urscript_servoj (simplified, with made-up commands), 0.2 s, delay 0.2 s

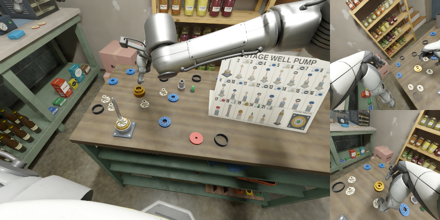R joints 106 22 -91 105 60 -51 105, 545 256 174, -13 29 -95, 91 41 0, 40, tips 13 12 129, 17 90 131, 7 47 80, -11 43 71. L joints 9 107 32 117 103 -87 37, 474 466 413, 0 0 -100, -100 0 0, 104, tips 9 10 133, 25 -112 135, 6 -113 135, -11 -113 131. Torso joints 676. Base. Camera 129 25 511, 62 18 -76, 28 -96 0
right: servoj([1.8541, 0.3823, -1.5821, 1.8411, 1.0472, -0.8973, 1.8354])
right: rq_move(157)
right: set_thumb([0.013, 0.012, 0.129])
right: set_index([0.017, 0.090, 0.131])
right: set_middle([0.007, 0.047, 0.080])
right: set_ring([-0.011, 0.043, 0.071])
left: servoj([0.1534, 1.8633, 0.5670, 2.0339, 1.7992, -1.5137, 0.6440])
left: rq_move(0)
left: set_thumb([0.009, 0.010, 0.133])
left: set_index([0.025, -0.112, 0.135])
left: set_middle([0.006, -0.113, 0.135])
left: set_ring([-0.011, -0.113, 0.131])
set_torso([0.676])
set_base([0.000, 0.000, 0.0000])

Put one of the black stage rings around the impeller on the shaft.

right: servoj([1.7680, 0.3495, -1.6380, 1.5836, 1.1041, -0.7502, 1.6103])
right: rq_move(155)
left: servoj([0.1532, 1.8617, 0.5673, 2.0346, 1.7984, -1.5149, 0.6441])
set_torso([0.677])
